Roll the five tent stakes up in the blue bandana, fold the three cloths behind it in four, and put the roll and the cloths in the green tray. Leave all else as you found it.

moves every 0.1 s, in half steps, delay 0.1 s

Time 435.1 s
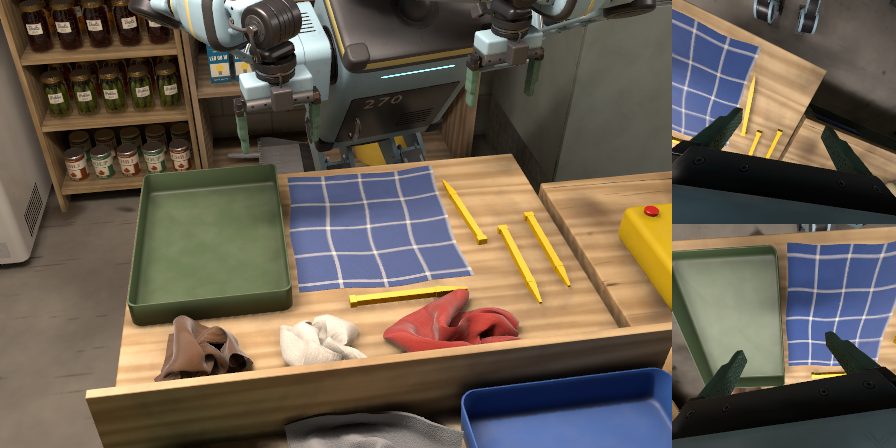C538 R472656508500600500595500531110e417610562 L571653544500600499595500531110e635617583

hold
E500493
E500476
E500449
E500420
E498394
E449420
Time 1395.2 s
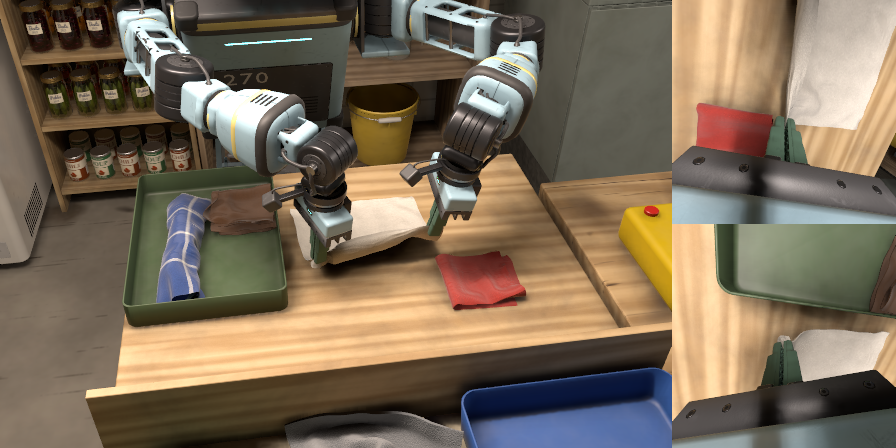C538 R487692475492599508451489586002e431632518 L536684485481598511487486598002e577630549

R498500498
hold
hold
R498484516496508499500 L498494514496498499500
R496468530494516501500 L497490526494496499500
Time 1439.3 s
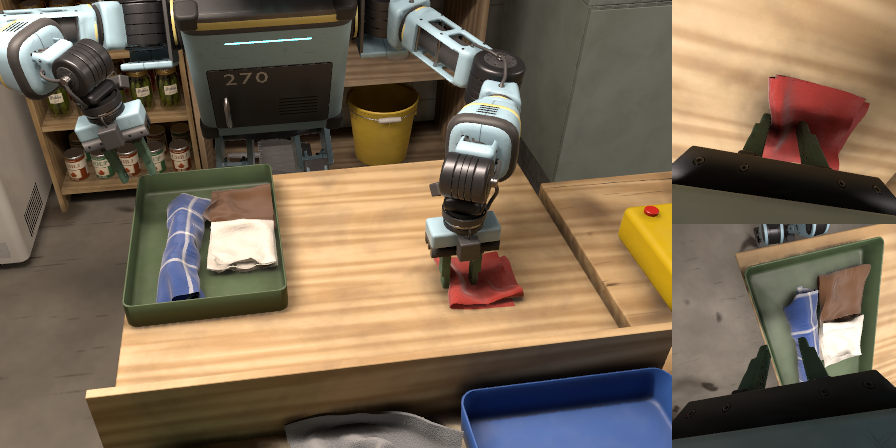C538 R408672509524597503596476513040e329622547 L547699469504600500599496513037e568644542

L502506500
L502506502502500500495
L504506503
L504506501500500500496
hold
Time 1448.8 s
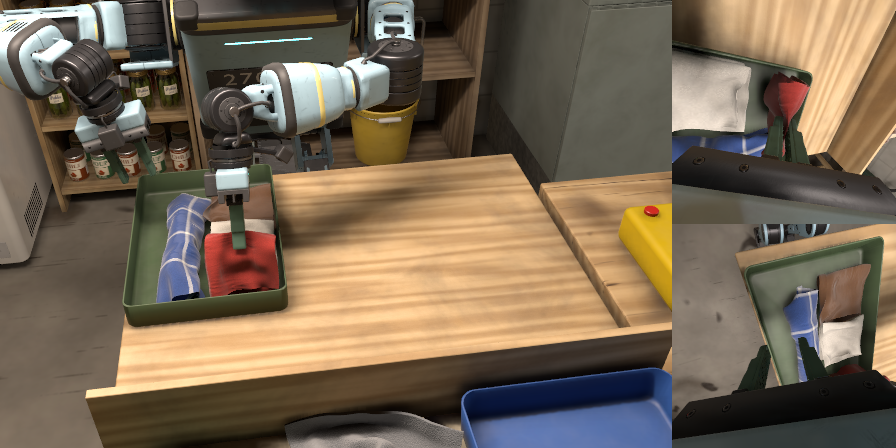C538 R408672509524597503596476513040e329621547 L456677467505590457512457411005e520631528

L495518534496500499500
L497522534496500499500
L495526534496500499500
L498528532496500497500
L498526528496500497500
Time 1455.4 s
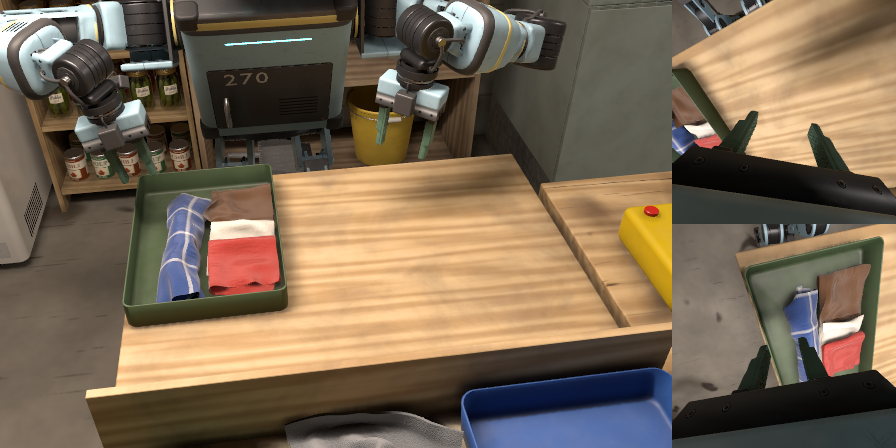C538 R408672509524597503596476513040e329622547 L527662517486599498591512461070e591634565

hold
hold
hold
hold
hold
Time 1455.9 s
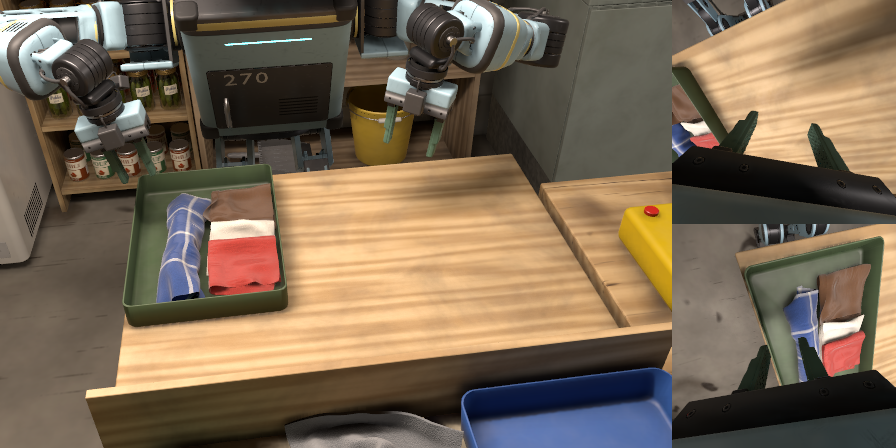C538 R408672509524597503596476513040e329622547 L527662517486599498591512462070e591634565

hold
hold
hold
hold
hold
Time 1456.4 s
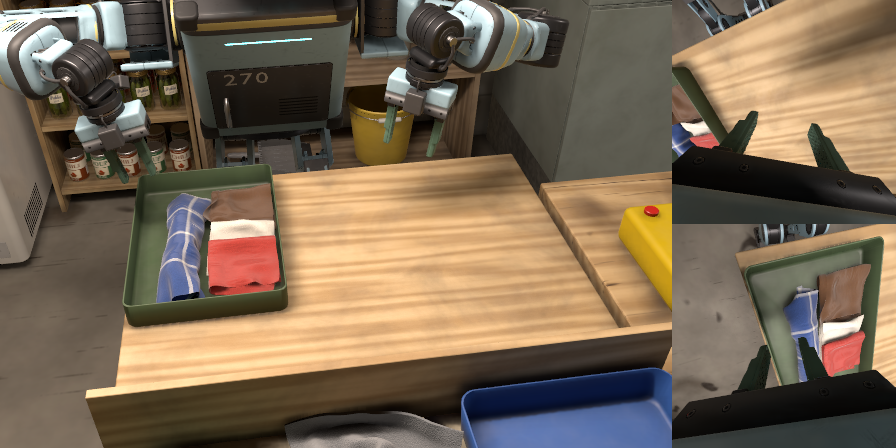C538 R408672509524597503596476513040e329622547 L527662517486599498591512461070e591634565

hold
hold
hold
hold
hold
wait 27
done
